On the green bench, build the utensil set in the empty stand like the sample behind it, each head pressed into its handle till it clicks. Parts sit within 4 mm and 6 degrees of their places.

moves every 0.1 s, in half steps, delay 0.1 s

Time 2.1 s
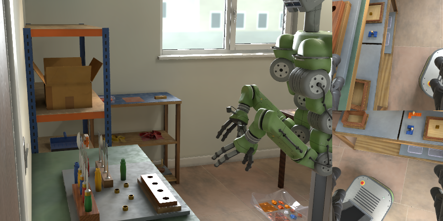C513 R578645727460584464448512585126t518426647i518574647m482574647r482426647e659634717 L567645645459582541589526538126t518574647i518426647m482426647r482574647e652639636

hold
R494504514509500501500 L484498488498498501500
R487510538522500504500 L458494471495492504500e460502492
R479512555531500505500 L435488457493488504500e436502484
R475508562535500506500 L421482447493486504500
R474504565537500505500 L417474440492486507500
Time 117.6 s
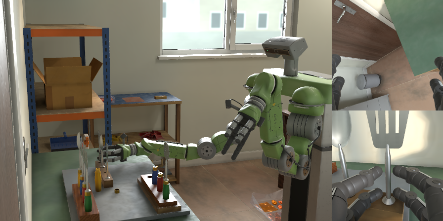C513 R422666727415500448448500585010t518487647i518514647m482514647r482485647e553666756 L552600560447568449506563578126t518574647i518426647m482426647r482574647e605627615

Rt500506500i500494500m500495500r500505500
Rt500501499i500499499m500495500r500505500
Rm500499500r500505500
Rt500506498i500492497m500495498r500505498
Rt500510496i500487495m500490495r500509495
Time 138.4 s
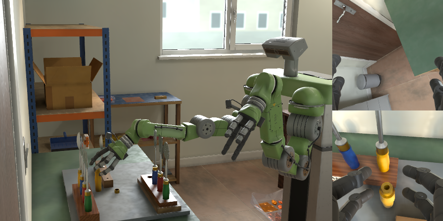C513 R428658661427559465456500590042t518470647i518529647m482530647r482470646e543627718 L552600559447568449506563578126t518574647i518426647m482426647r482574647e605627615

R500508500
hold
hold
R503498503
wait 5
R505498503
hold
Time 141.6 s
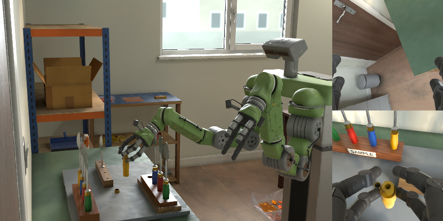C513 R462647672431559458448500585014t518484647i518515647m482518648r482483648e569647731 L552600560447568449506563578126t518574647i518426647m482426647r482574647e605627615

R594502527500494500500
R578502522m500493497r500506498
R552506513501498497500m500493497
R528508508m500492497
R511510503r500507497
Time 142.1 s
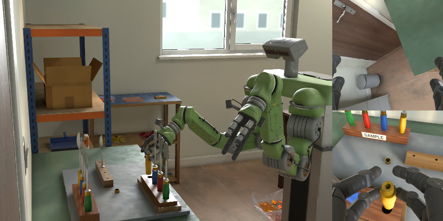C513 R482647677432558455445500584014t518484647i518515647m482518647r482483647e581652736 L552600560447568449506563578126t518574647i518426647m482426647r482574647e605627615

R503506503
Rm500492497r500508497
R501500504m500491497
R503500501
Rr500508497
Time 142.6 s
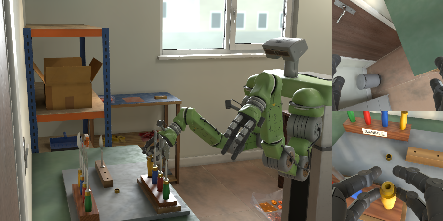C513 R483649677433559456445500583014t518484647i518515647m482517647r482483647e582653736 L552600560447568449506563578126t518574647i518426647m482426647r482574647e605627615

Rm500490497r500509497
hold
hold
R501498502r500510497
Rm500489496
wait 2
R501502502m500488496r500511497
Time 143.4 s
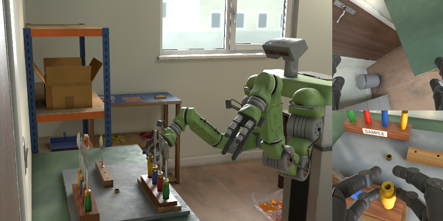C513 R483649677433559456445500583014t518484647i518515647m482517647r482483647e582653736 L552600560447568449506563578126t518574647i518426647m482426647r482574647e605627615

R500504500r500511496
R500508500
R500508500r500512496
R501510502m500488496
R503508503r500512496
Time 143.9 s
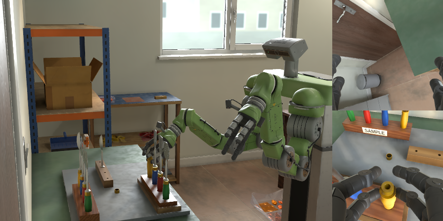C513 R482650676433559456445500583014t518484647i518515647m482517647r482483647e582654736 L552600559447568449506563578126t518574647i518426647m482426647r482574647e605627615

R503508503m500487496
R501508502r500513496
R501508502m500487495
R501508504r500513495
R501510504m500486495
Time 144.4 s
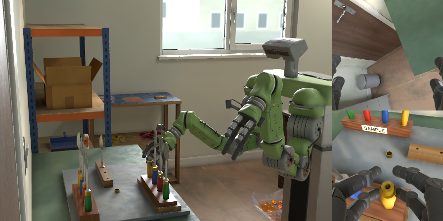C513 R482653676433559455445500583014t518484647i518515647m482517647r482483647e583655737 L552600560447568449506563578126t518574647i518426647m482426647r482574647e605627615

R501510502r500514495
R503510501
R503510501
hold
R501502504m500486494r500515494
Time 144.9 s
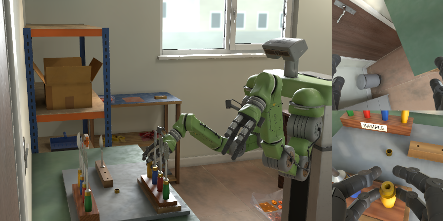C513 R482656676433559456445500583014t518484647i518515647m482517647r482483647e584656737 L552600560447568449506563578126t518574647i518426647m482426647r482574647e605627615

Rm500485494
hold
hold
Rt500495500i500506500m500491495r500510495
Rt500489500i500512500m500497496r500503496
Rt500489500i500512500m500501496r500499496
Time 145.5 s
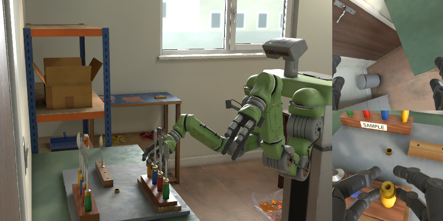C513 R482656677433559456445500583019t518482647i518517647m482517646r482483646e584656737 L552600559447568449506563578126t518574647i518426647m482426647r482574647e605627615

Rm500502497r500497497
Rm500504499r500496499
Rm500505500r500495500
Rm500507503r500493503
R501498502m500507503r500493503
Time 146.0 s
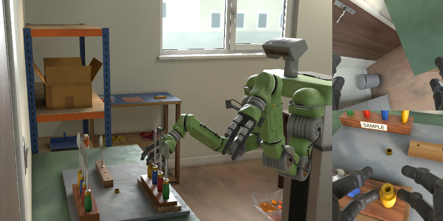C513 R482656677433559456445500583039t518472647i518528647m482522644r482478643e584656737 L552600560447568449506563578126t518574647i518426647m482426647r482574647e605627615

hold
R503498501
R506486505
R511466509
R509460510
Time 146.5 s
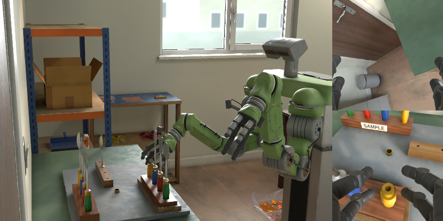C513 R483654677433559456445500583039t518472647i518528647m482528646r482473646e584656737 L552600559447568449506563578126t518574647i518426647m482426647r482574647e605627615

R495466506
R465478494501500497500
R430488482504500492500
R413504470506500492500t500501500i500499500m500499500r500501500
R415520461506500492500
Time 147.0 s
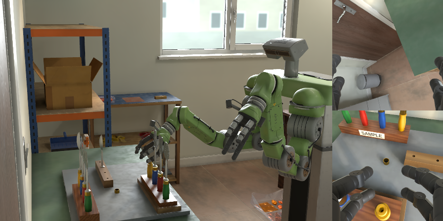C513 R471649674435563457445500583039t518473647i518528647m482528646r482473646e572647732 L552600560447568449506563578126t518574647i518426647m482426647r482574647e605627615

R425534452506500492500
R431542440506500492500
R437556438504500492500
R443572444505500494500
R454578460503500497500
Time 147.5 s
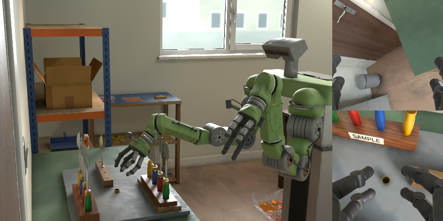C513 R452663659441571461445500583037t518473647i518527647m482527646r482473646e555637721 L552600559447568449506563578126t518574647i518426647m482426647r482574647e605627615

R471570475501500497500
R486554490
R495534497500500500500
R500518500
R500508500
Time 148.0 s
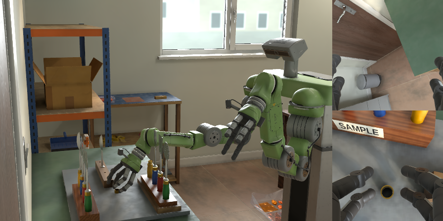C513 R448675656442572462445500583037t518473647i518527647m482527646r482473646e551637718 L552600560447568449506563578126t518574647i518426647m482426647r482574647e605627615

hold
R501500502
hold
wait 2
Rt500506500i500494500m500495500r500505500
Rt500511500i500489500m500489500r500510500
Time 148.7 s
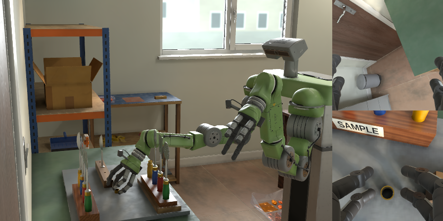C513 R447676655442572462445500583037t518473647i518527647m482527646r482473646e551637718 L552600559447568449506563578126t518574647i518426647m482426647r482574647e605627615

Rt500503499i500496499m500497499r500503499
Rt500507498i500491498m500491498r500509498
Rt500504500i500497500m500497500r500503500
Rt500504501i500497501
Rt500499501i500501501m500502501r500498501
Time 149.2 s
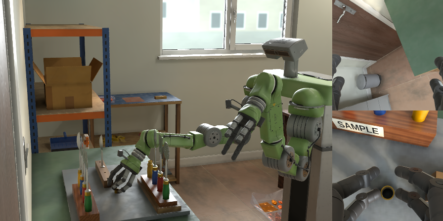C513 R447676655442572462445500583016t518484646i518517646m482517646r482482646e551637718 L552600559447568449506563578126t518574647i518426647m482426647r482574647e605627615

Rt500501499i500497499m500497499r500503499
R504490505t500505497i500491496m500492497r500508497
R509476508t500509497i500487495m500486496r500513496
R519458519
R532440536
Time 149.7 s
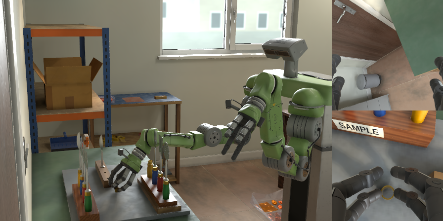C513 R448674656442572462445500583005t518489644i518510644m482516646r482484645e552637718 L552600559447568449506563578126t518574647i518426647m482426647r482574647e605627615

R543428550t500494503i500509504m500500501r500501501
R548420554t500493503
R550420554r500502501
R553420549r500503500
R562430544r500504500
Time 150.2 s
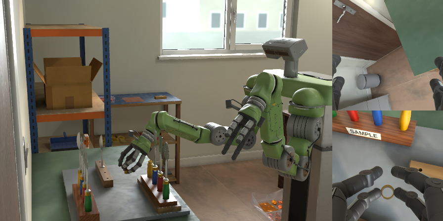C513 R459656667442571461445500583012t518485647i518514646m482517647r482483647e560637725 L552600560447568449506563578126t518574647i518426647m482426647r482574647e605627615

R575444540m500498499r500504499
R580466534m500497499
R577486524
R559504515m500496499r500504498
R534510508
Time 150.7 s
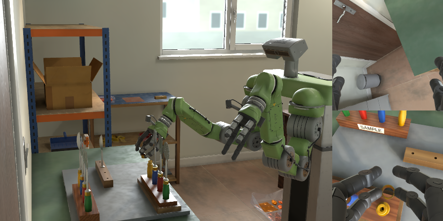C513 R479644676442571461445500583014t518485647i518515646m482517647r482484648e575640732 L552600560447568449506563578126t518574647i518426647m482426647r482574647e605627615

R514512504
R505508503m500495498
R503504503
R503500503m500494498r500504498
hold
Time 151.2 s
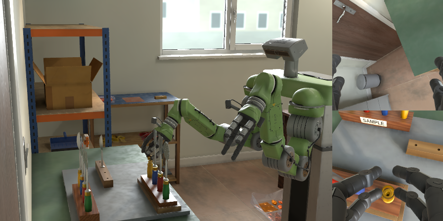C513 R482646676442572462445500583014t518485647i518515646m482517647r482484647e576641733 L551600559447568449506563578126t518574647i518426647m482426647r482574647e605627615

Rr500505498
hold
R501502502m500494499
R501504502r500506499
R501508502m500494498e495512497 Le499500503
